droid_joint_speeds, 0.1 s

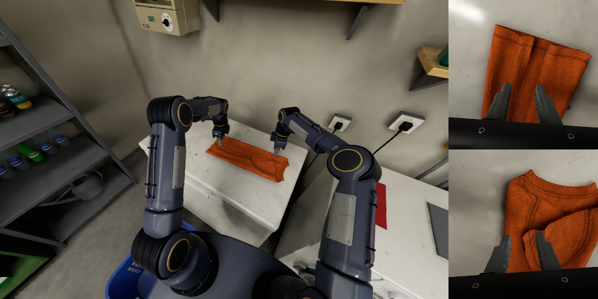R joints -8 68 24 47 -42 78 -64, 636 -43 74, 1 0 -100, -100 -9 -1, 34. L joints -1 48 -7 68 -15 62 -86, 600 246 79, 3 -3 -100, 100 2 3, 33. Torso joints 525. Base. Head 20 49. Camera 48 28 686, 62 23 -75, 34 -94 0

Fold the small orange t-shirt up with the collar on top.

[0.07, 0.00, 0.08, -0.01, -0.07, 0.03, -0.65, 0.69, -0.25, -0.08, -0.07, 0.22, 0.09, -0.12, 0.61, 0.70, 0.000, 0.000, 0.000, 0.00, 0.00, 0.00]
